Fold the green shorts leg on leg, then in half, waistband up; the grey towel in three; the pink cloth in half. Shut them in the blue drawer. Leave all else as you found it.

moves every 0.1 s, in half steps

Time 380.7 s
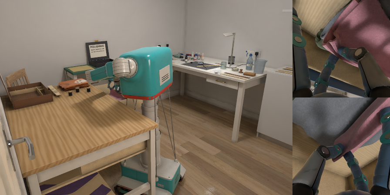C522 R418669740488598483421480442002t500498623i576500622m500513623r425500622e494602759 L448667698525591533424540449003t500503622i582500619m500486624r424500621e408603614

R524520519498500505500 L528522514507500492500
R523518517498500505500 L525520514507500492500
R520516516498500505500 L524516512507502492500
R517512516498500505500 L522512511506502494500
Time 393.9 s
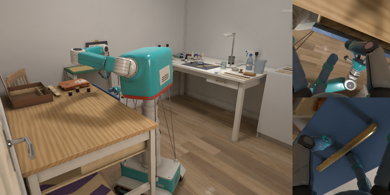C522 R409676710423534446472406481034t500476623i596500608m500524624r403500608e522652723 L418616663500600500403500477021t500517623i596500609m500483623r404500608e391565596

R454496465
R458496468m500507501
R464496471m500506501
R469498476
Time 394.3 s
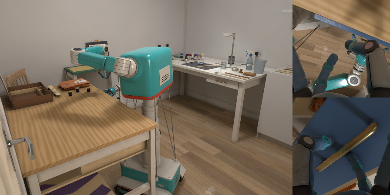C522 R402676704423534445472406481035t500476623i596500608m500525624r403500608e514652721 L418616663500600500403500477021t500517623i596500609m500483623r404500608e391565596

R473496478
R476496481m500505501
R484496486
R488496490
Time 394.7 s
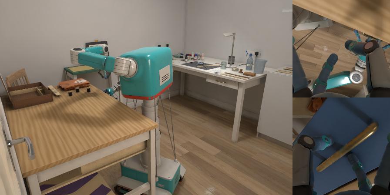C522 R397676700423534445472406481036t500476623i596500608m500525623r403500608e509651719 L417616663500600500403500477021t500517623i596500609m500483623r404500608e391565596

Rm500504501
hold
Rm500503501
hold
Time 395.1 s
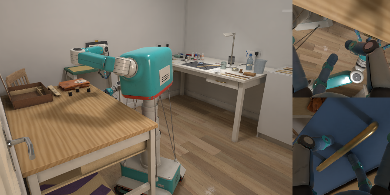C522 R396676700423534445472406481036t500476623i596500608m500525623r403500608e508651719 L418616663500600500403500477021t500517623i596500609m500483623r404500608e391565596

R499496498
R496496497m500502501
R493498495
R491498491
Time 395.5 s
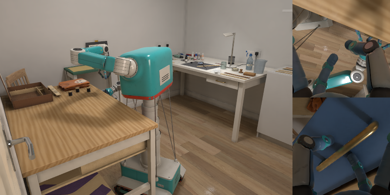C522 R395676699423534445472406481035t500476623i596500608m500525623r403500608e507651719 L418616663500600500403500477021t500517623i596500609m500483623r404500608e391565596

R488498490
R488498490
R491498491m500502501
hold
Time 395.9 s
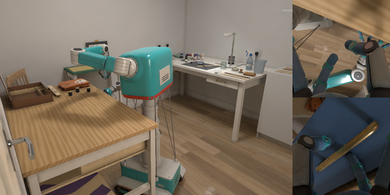C522 R393676698423534446472406481034t500476623i596500608m500523622r403500608e506651718 L418616663500600500403500477021t500517623i596500609m500483623r404500608e391565596

hold
Rm500503502
hold
R499498498m500503503
R513498507
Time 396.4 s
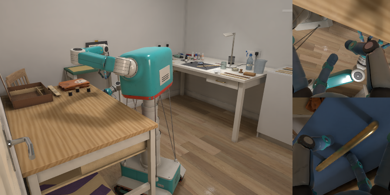C522 R393676698423534445472406481033t500476623i596500608m500523623r403500608e506651718 L418616663500600500403500477021t500517623i596500609m500483623r404500608e391565596

R528498519
R543496529m500501500
R550494534m500498498
R546494532
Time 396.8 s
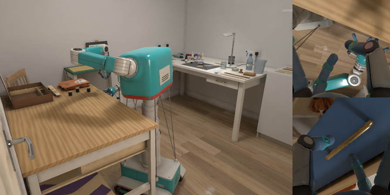C522 R402676704423534446472406481035t500476623i596500608m500525624r403500608e513652721 L418616663500600500403500477021t500517623i596500609m500483623r404500608e391565596

R538496525
R524496515
hold
hold
hold
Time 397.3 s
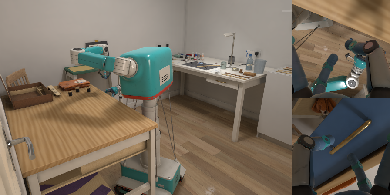C522 R406676707423534446472406481034t500476623i596500608m500524623r403500608e518652723 L418616663500600500403500477021t500517623i596500609m500483623r404500608e391565596

hold
hold
R499496498
hold
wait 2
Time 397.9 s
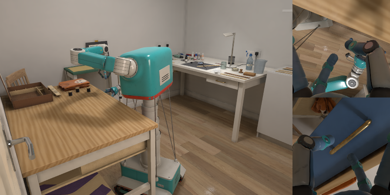C522 R406676707423534446472406481034t500476623i596500608m500524623r403500608e518652722 L418616663500600500403500477021t500517623i596500609m500483623r404500608e391565596

R516490509503500496500t500491500m500509500 L501490493500502500500t500508500m500492500
R531482524506500494500t500483500m500517500 L498484488500504500500t500517500m500483500
R541476535507500492500t500476500m500524500 L498478483500506500500t500524500m500476500
R545470537508500489500t500473500m500528500 L497476481500506500500t500526500m500472500
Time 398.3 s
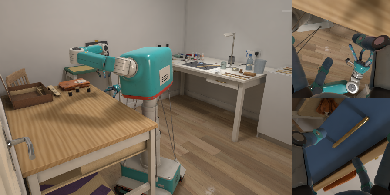C522 R413673712425540447467408477071t500457623i596500608m500541624r403500608e522650727 L417613660500600499402500480057t500536624i596500609m500466624r404500608e391564594

R546462539509500486500t500472500m500529500 L496476480500506500500t500527500m500471500
R544454540512500484500t500474500m500527500 L496474480500506500500t500527500m500471500
R542450536513500482500t500484500m500518499 L498474479500506500500t500523499m500474499
R537448530513500482500 L498476479500506500500t500515499
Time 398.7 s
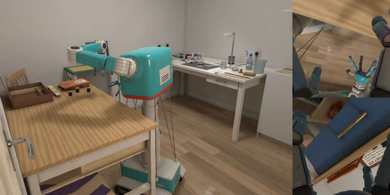C522 R422664721431554451456416469126t500428624i596500608m500571624r403500608e529644736 L416609656500600500401500485122t500568624i596500609m500432624r404500608e390561589

R528450526512500484500t500498499 L497480481500506500500
R520458521510500488500 L497482486498504501500t500503500
R513474511505500493500 L498488492
L501494497500502500500
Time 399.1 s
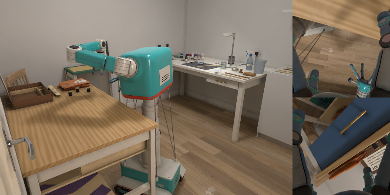C522 R426657724435562455450421465126t500427623i596500608m500572623r403500608e531638743 L415606653500600499401500487126t500573623i596500609m500427623r404500608e389560587

hold
R500496500
hold
hold
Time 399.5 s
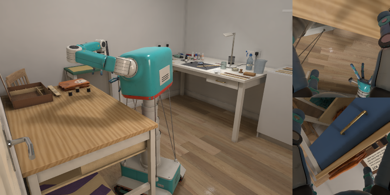C522 R426657724435561455450421465126t500427623i596500608m500572623r403500608e531638744 L415606653500600499401500488126t500573623i596500609m500427623r404500608e389560587

hold
hold
hold
hold
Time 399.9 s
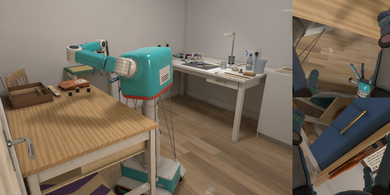C522 R425657725435561455450421465126t500427623i596500608m500572623r403500608e531638744 L415606653500600499401500488126t500573623i596500609m500427623r404500608e389560587

hold
hold
R502496499
done
